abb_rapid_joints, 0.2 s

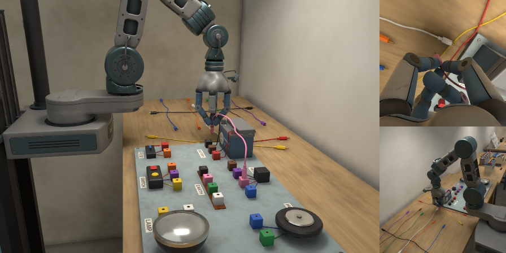R joints 2 -5 5 132 8 46 105, 497 -26 922, -3 -10 -99, -29 -95 11, 0, tips 0 -20 157, 10 0 157, 0 -23 109, -10 0 157. Torso joints 594. Base. Camera 250 -1026 1247, 16 93 -32, 99 -17 1
MoveAbsJ [1.8,-5.1,4.5,131.9,8.1,45.6,104.7], vmax, fine, tool0;
g_MoveTo 0.0;
Set_thumb [0.0,-19.6,157.3];
Set_index [9.9,0.0,157.2];
Set_middle [0.0,-23.0,109.3];
Set_ring [-9.8,0.0,157.0];
Set_torso [594.3];
Set_base [0.0,0.0,0.0];

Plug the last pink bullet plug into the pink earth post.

Set_thumb [0.0,-19.8,157.4];
Set_index [7.4,0.0,156.1];
Set_middle [0.0,-23.2,109.8];
Set_ring [-7.5,0.0,155.6];
